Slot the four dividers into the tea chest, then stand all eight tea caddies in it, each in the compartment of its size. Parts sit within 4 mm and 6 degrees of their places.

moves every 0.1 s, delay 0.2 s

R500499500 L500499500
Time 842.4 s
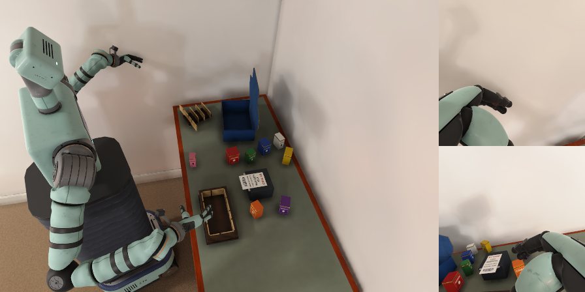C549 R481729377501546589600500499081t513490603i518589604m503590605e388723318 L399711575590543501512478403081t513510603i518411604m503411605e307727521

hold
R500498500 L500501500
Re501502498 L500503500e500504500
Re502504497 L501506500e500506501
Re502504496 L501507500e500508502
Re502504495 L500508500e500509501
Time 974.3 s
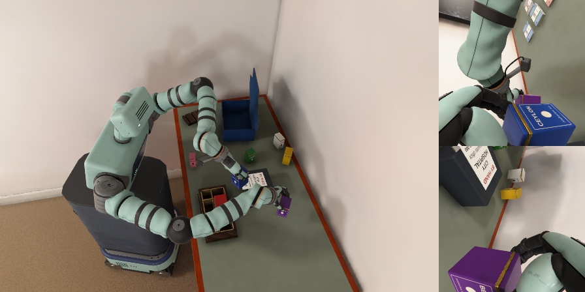C549 R566758396558578477537500593047t513509604i519569605m505569605e468728356 L521734415542586529437505577042t513489605i520434606m505435605e482689496

R481482455500506500500 L479517462501519501500
R481484456500507501500e479490476 L480520464501518501500
R482484459500507500500 L483525466501518501500
R485486466500505500500 L488529476500516501500
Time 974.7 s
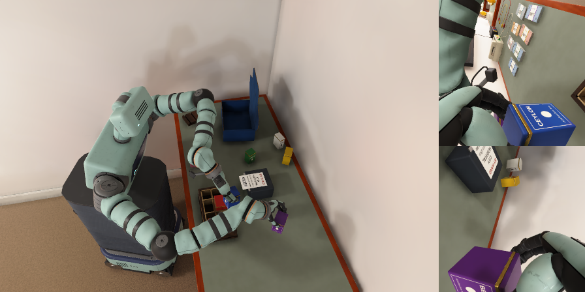C549 R557751375555579472546500589047t513509604i519569605m505569605e458724341 L512743396547586518461502592042t513489605i520434606m505435605e483696485

R490489477499503501500 L494530490500512500500
R494493488499502501500 L498525499500508500500
R497496497500501500500 L499514502
Rt500523496 L499506502
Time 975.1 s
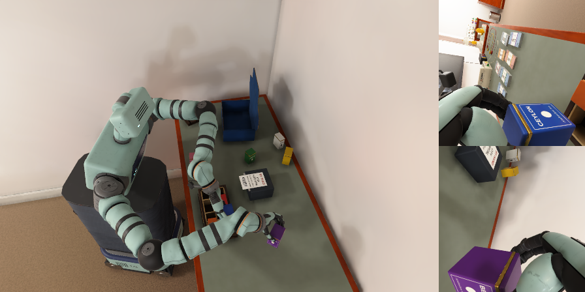C549 R552746361553579468552500586047t513509604i519569605m505569605e450720333 L508756387550586509481500598042t513489605i520434606m505435605e486707479

hold
hold
hold
hold
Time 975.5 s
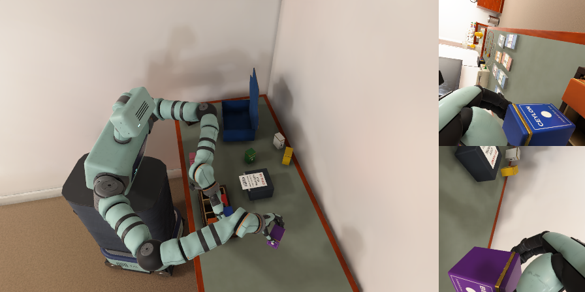C549 R552746361553579468552500585047t512509604i519569605m505569605e449720333 L508759387550586508483501598042t513489605i520434606m505435605e487710480

hold
hold
R500498502
R500498503 L499497502
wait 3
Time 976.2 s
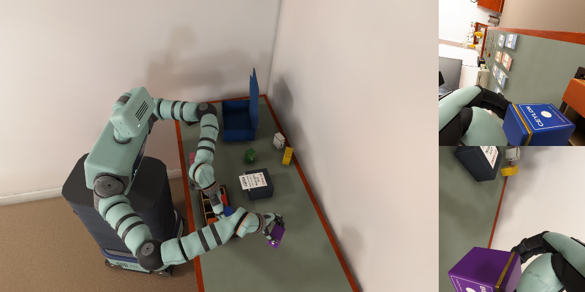C549 R552746361553579468552500585047t512509604i519569605m505569605e450720333 L508759387549587508482501598042t513489605i520434606m505435605e487710480

L497500504499501500500
L496503506498502500500
L497509505
L498515503
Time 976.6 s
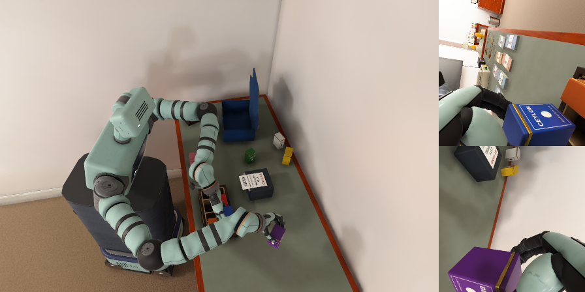C549 R552746361553579468552500585047t512509604i519569605m505569605e450720333 L508760388550587507484502599042t513489605i520434606m505435605e487710481

L498516501
L498514501
L499510501
L499507501e500505498
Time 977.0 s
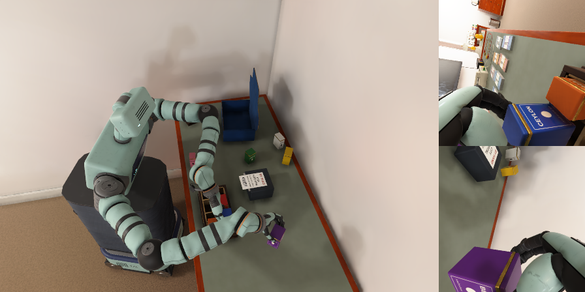C549 R552746361553579468552500585047t512509604i519569605m505569605e450720333 L507766389550587506484502599042t513489605i520434606m505435605e488714482

L499505501e500503499
R499498501 L499503501
L499501502
L499499502
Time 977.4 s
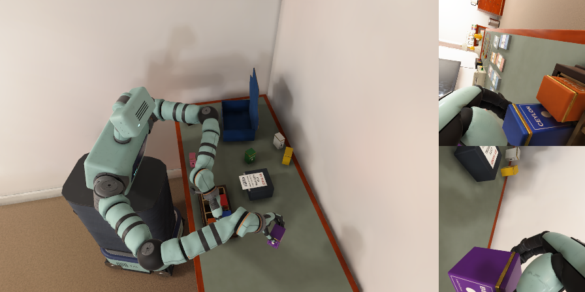C549 R552746361553579468552500585047t512509604i519569605m505569605e450720333 L507770389550587506484502599042t513489605i520434606m505435605e488716481

hold
L499498501
L499499501
L499503501499500499500
L499507501499501499500
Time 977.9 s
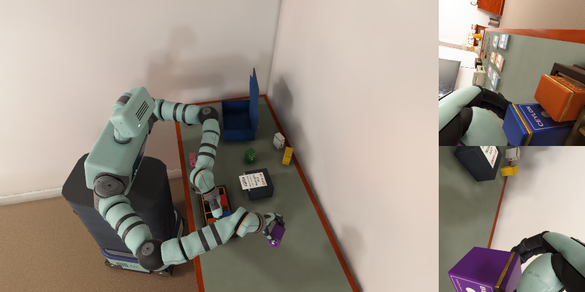C549 R552746361553579468552500585047t512509604i519569605m505569605e450720333 L507771389550587506484502599042t513489605i520434606m505435605e488717481

L499510501
L500511502499501500500
L500509501
L499508501499501500500
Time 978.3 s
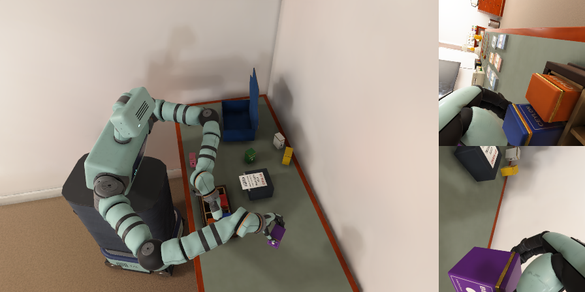C549 R552746361553579468552500585047t512509604i519569605m505569605e450720333 L508775389550586505485503599042t513489605i520434606m505435605e489719481

L499505501
L500503501t500484498i500507499m500508498
L500502501t500495500i500502500m500503500
Lt500501500i500499500m500499500
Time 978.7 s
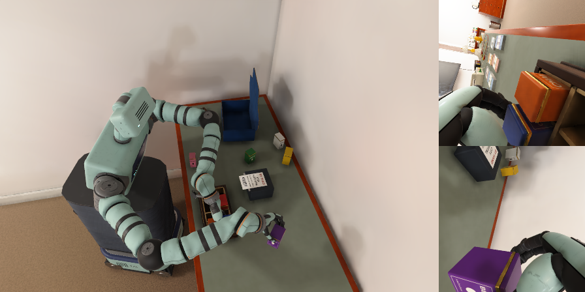C549 R552746361553579468552500585047t512509604i519569605m505569605e450720333 L508779389550586503486504599042t513489605i520435606m505435605e489723482

Lt500501500i500498500m500499500
Rt502522496m501489497 Lt500501500i500498500m500498500
Lt500502500i500498500m500498500
Lt499505500i500495500m500494500
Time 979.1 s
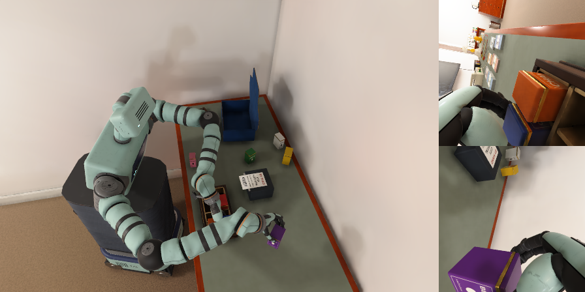C549 R552746361553579468552500585047t512509604i519569605m505569605e450720333 L508780388550586503486504599046t514492605i520433606m506433605e489723482

Lt499504500i500494500m500494500
Li500496500
Lt500500499
Lt500499500
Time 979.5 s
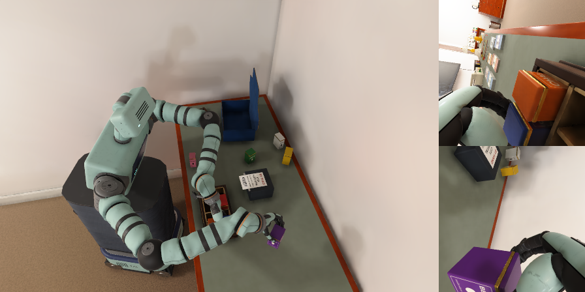C549 R552746361553579468552500585047t513509604i520569605m506569605e450720333 L508779389550586503486504599056t513495605i520427606m506427605e489723482

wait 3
L499490501
L499481501t500504500i500497500m500497500
L499472502498497501500t500509500i500491500m500491500
R497497502500501500500 L500465503497494503500t500509500i500491500
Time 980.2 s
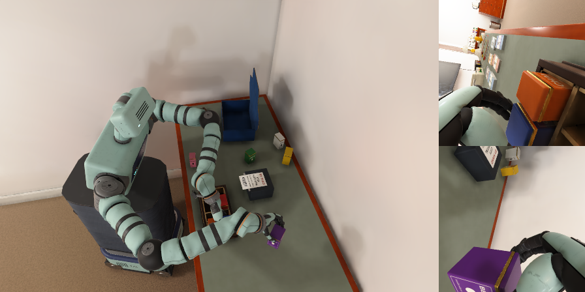C549 R552746361553579468552500585047t513509604i520569605m506569605e450720333 L508777388550586503486504599056t513495605i520427606m506426605e489722482

R491497503500502500500 L503460507496490505500e498477505
R482497504500503500500 L507458511494487506500e498476509
R469495506500506500500 L511459516493486506500e499479516
R457494509499509500500 L513461520492485506500
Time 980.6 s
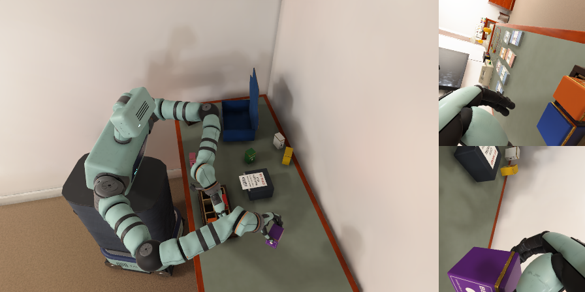C549 R550746362552579467554500584047t513509604i520569605m506569605e449720332 L509762390545589504474509596074t513504605i520417606m506418605e489714484

R450494511500511501500 L514462522491485506500
R448494511500511501500 L516463523491486506500
R448494512500511501500 L517464523492486505500
R449494514500511501500 L516464523491485504500
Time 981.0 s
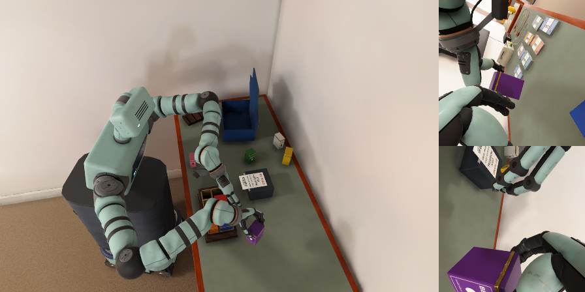C549 R531744365547579460565500576047t513509604i520569605m506569605e437715325 L515745399535594501453517586075t513504605i520417606m506418605e488705492

R450495518500511501500 L516464524491485503500
R453495524500511501500 L516465524491485503500
R459496533500512501500 L516464524490485502500
R468498541500512501500e530487517 L516465525490486501500
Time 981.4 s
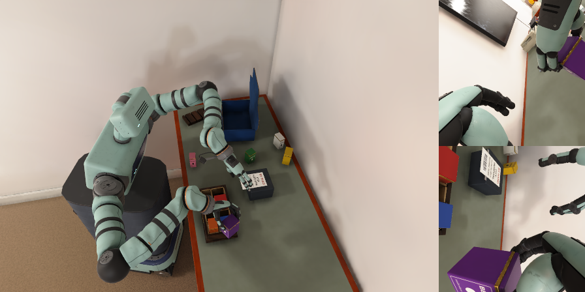C549 R508743371539579452577500564047t513509604i520569605m506569605e426710321 L523730409530595495433524570075t513504605i520417606m506418605e487698501

R479499549500511501500e546483530 L516466525490486500500
R490500553500511501500 L516466525491485500500
R499501554500511501500 L516465524490485500500
R504502554500511501500t503523497i499489499m499489498 L515465524490486499500
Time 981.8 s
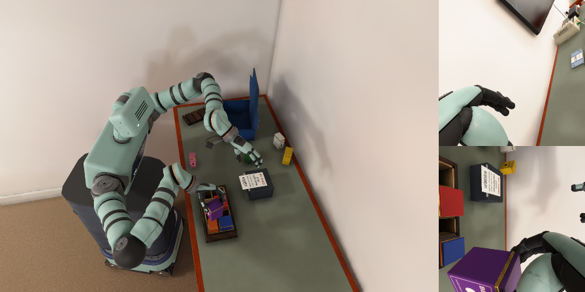C549 R496743389530579446587500549047t513509604i520569605m506569605e437704329 L530715419530594487419533549075t513504605i520417606m506418605e484692509

R506503554501511500500 L515465524491486498500
R507505553501511500500 L514465524491485497500
R507511551501511500500 L513466523491485496500
R506517545501510500500t500522496 L513469521491487496500e493490503
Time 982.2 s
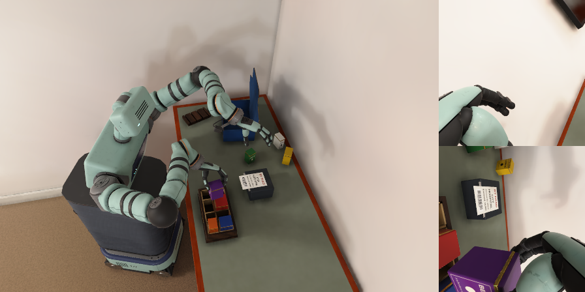C549 R498745413519579442594501533047t514509605i520569605m506569605e458694354 L538700429535592480411539525075t513504605i520417606m506418605e481688513

R503524528501508500500t500525495i499488498 L510477514494491497500e495493500
R501529510501505500500i499487498m499488497 L505485508497494498500
R500521501501502500500t501526495 L501492502
R499510499 L499497500500499499500
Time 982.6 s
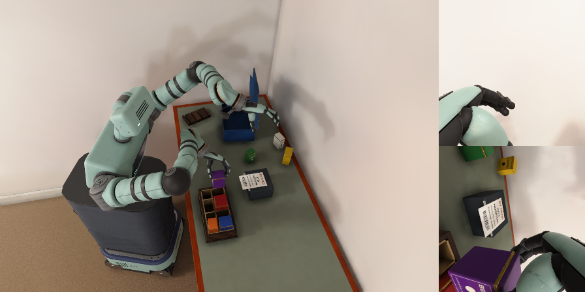C549 R500754429510579440598502519047t514509605i520569605m506569605e467693379 L544688438542587477411545505075t513504605i520417606m506418605e478683515

R498503499
Rt500525495 L498498500
hold
Rt500524496i499488499m500489498
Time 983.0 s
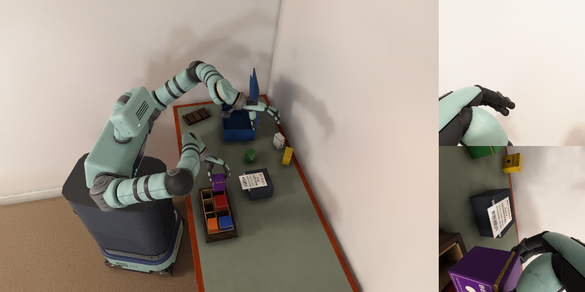C549 R500759429510579440598502518047t514509605i519569605m505569605e468696381 L544687438544587477411546503075t513504605i520417606m506418605e478683515

hold
hold
L498499499
R499499498t501523496 L498499498
hold
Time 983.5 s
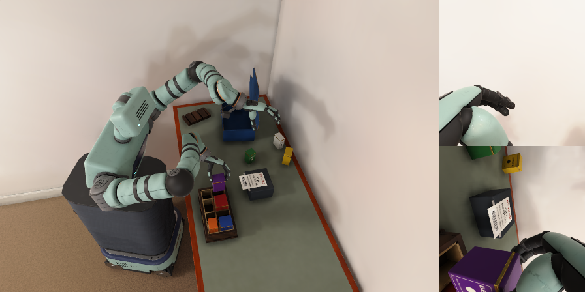C549 R501759429510579440598502518047t513509605i519569605m505569605e468696381 L544687438544587477411546503075t513504605i520417606m506418605e478683515

hold
hold
hold
R498499498500500499500
R498502497501499499500
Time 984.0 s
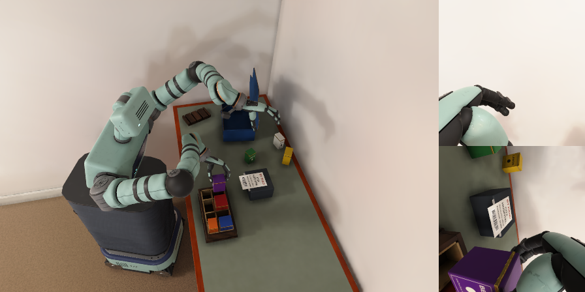C549 R501759428510579440598502518047t513509605i519569605m505569605e468696381 L544687437544587477411546503075t513504605i520417606m506418605e478683515

R498509498
R498516499
R499517500
R499514500
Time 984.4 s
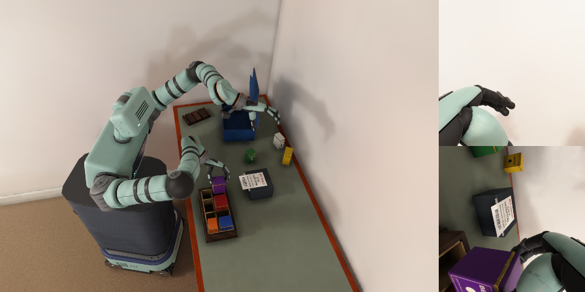C549 R500763427511580441598501519047t513509605i519569605m505569605e469697380 L544687437544587477411546503075t513504605i520417606m506418605e478683515

R498510500
R498507500
R499505500e503510499
R499504500e503510499
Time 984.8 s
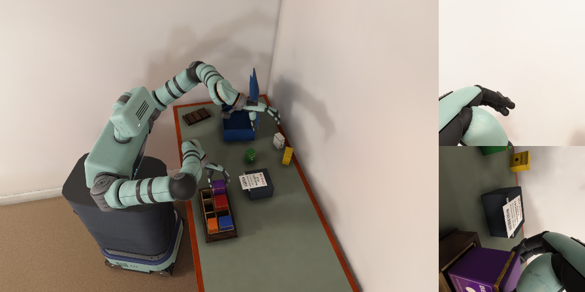C549 R500769427511580441598501519047t513509605i519569605m505569605e471701381 L544687437544587477411546503075t513504605i520417606m506418605e478683515

R499502500
hold
hold
hold
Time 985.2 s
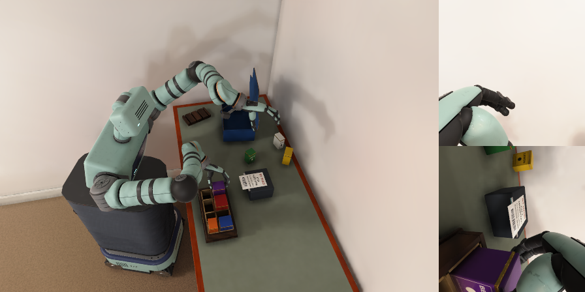C549 R500771427511580441598501519047t513509605i519569605m505569605e472704381 L544687437544587477411546503075t513504605i520417606m506418605e478683515

R499503500
R499508500499500499500t500522496i500489499
R500511500
R500511500
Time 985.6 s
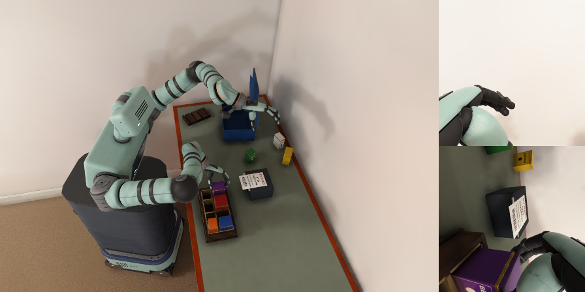C549 R500773427511580441598501519047t513509605i519569605m505569605e472704381 L544687437544587477411546503075t513504605i520417606m506418605e478682515

R500509500t501524496
R500508500500500499500
R500506500
R500504499499500500500t501518497i499492499m500492498
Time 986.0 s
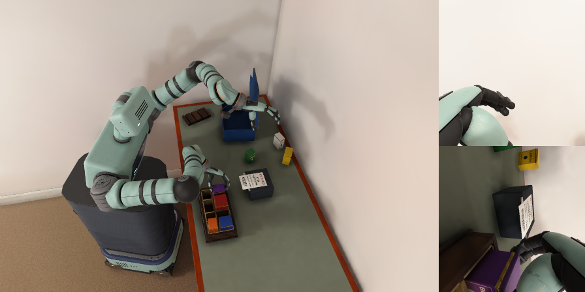C549 R501778428511579440598501519047t512509605i520568606m506568605e473708383 L544687437544587477411546503075t513504605i520417606m506418605e478683515

R500502499t500506500i500497500m500497500
Rt500499500i500501500m500501500
Ri500502500m500502500
R499499499t500499500i500503500m500503500 L498498499
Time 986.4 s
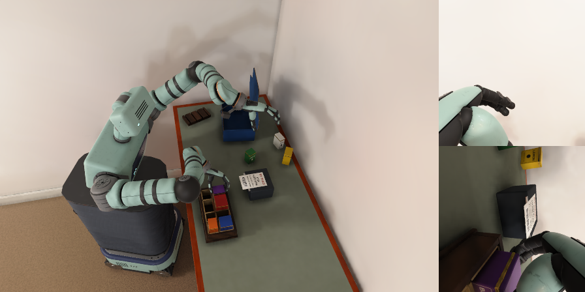C549 R501780428511579439598501519049t512507605i520568606m506568605e473709384 L544687437544587477411546503075t513504605i520417606m506418605e478683515

Rt500499500i500503500m500503500
R499499500t500496500i500506500m500506500
Rt500496500
hold
Rt500499500
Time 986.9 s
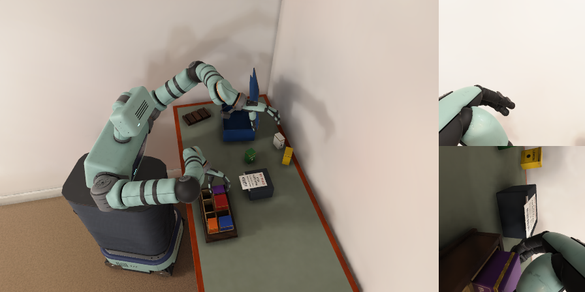C549 R501780427511579439598501519056t512504605i520572606m506573605e473709384 L544687437544587477411546503075t513504605i520417606m506418605e478683515

Rt500501500
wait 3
R499490500 L501504503499498501500
R499480500i500501500 L504512507498494502500
R498471500502499500500i500500499 L509522513497490504500
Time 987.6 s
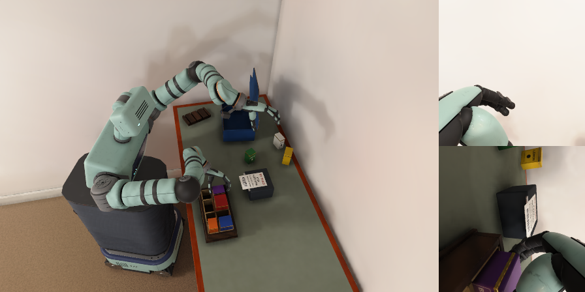C549 R501780427511579439598501519061t512502605i520576606m506576605e473709384 L544687437544587477411546503075t513504605i520417606m506418605e478682515

R499465501504498500500e494487484 L513531518496487505500
R508466512507496501500 L515536520496485505500
R517475524510494503500i500500501 L516538521495484505500
R524491533511493503500i500500501 L517538522494483505500
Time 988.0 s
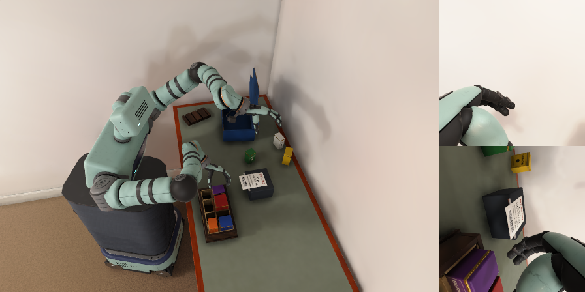C549 R501768428512581442598500520061t512502605i520575605m506576605e471703380 L548697443542588479409540488075t513504605i520417606m506418605e479685517

R527506539512493503500 L517538523494483505500
R526513540511493503500 L516539523494484505500
R524513537510493502500 L515538522494484504500
R518510527508494501500 L515537522494483503500
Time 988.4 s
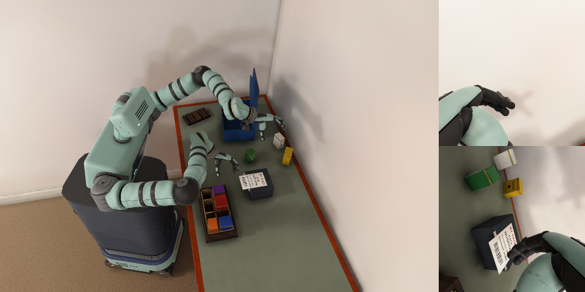C549 R511764442512589457595501530061t512502605i520576606m506576605e473710381 L556715453540590481413531462075t513504605i520417606m506418605e482691518

R510506517506496501500 L515537522493483503500e508516496
R504503508 L515538521493484502500e508516495
L516538521493484501500
L516538522493484501500
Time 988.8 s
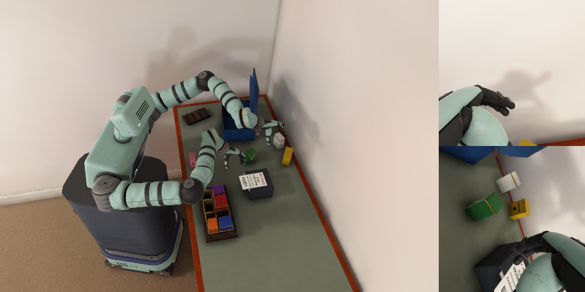C549 R519769455512594468593501537061t512502605i520575606m506576605e475719388 L564733463540590482424521438075t513504605i520417606m506418605e486698519

L515538522493484501500
L515539522493484500500
L515538522493483499500
L515536521493484499500
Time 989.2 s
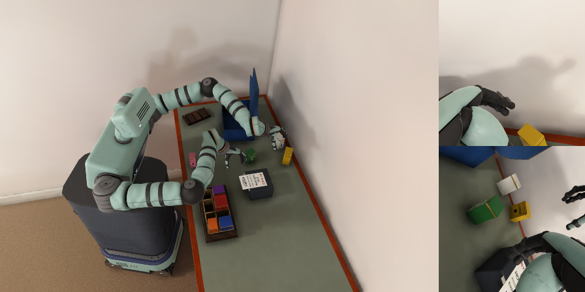C549 R520770456512594469593500538061t512502605i520575606m506576605e476720388 L572751473542589482442511419075t513504605i520417606m506418605e489707518

L513534519493486499500
L509525514495489499500
L505514509497493499500
L501505503499497499500
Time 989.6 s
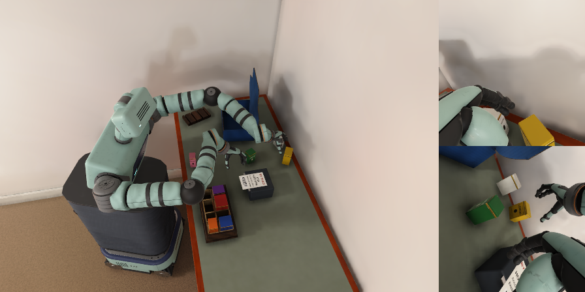C549 R520770456512594469593500538061t512502605i520575606m506576605e476720388 L579768483547587483463502407075t513504605i520417606m506418605e492718515

hold
L498498500
hold
L499499500
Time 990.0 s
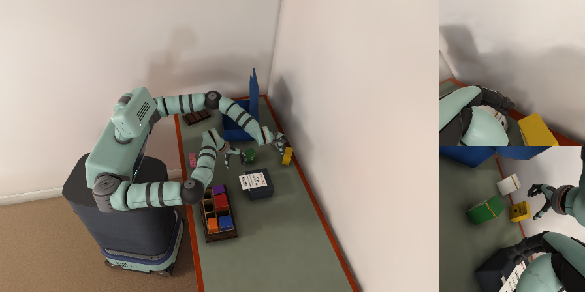C549 R520770456512594469593500538061t512502605i520575606m506576605e476720388 L581773485549586484469500405075t513504605i520417606m506418605e492721514

L502501501500501500500
L505504503500503500500
L507509501
L507512498500502500500
R499498499 L507513496
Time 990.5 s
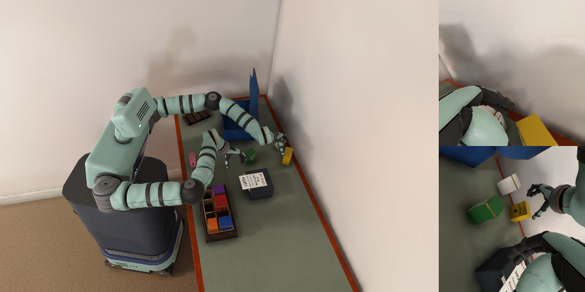C549 R520770456512594469593500538061t512502605i520575606m506576605e476720388 L582774486549586483467500405075t513504605i520417606m506418605e493722514

L506512496t500498500i500502500m500502500
L503508498t500492500i500507500m500508500e500512482
L501505499t500489500i500511500m500512500e499508484
L499501499t500490500i500510500m500512500e500506488
